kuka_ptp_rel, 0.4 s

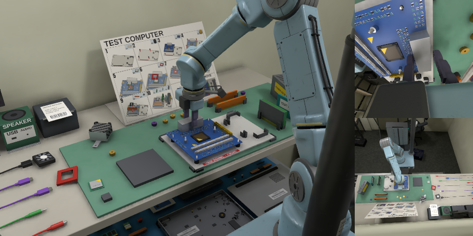R joints 24 29 35 113 -37 51 -77, 512 16 63, 0 0 -100, 100 -4 0, 37. Torso joints 463. Base. Camera -257 564 625, 73 -46 -50, -55 -84 -2

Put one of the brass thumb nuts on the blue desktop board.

PTP_REL {A1 -0.14, A2 3.25, A3 3.18, A4 -9.41, A5 -4.02, A6 8.98, A7 -16.83}
GRIP(24.6)
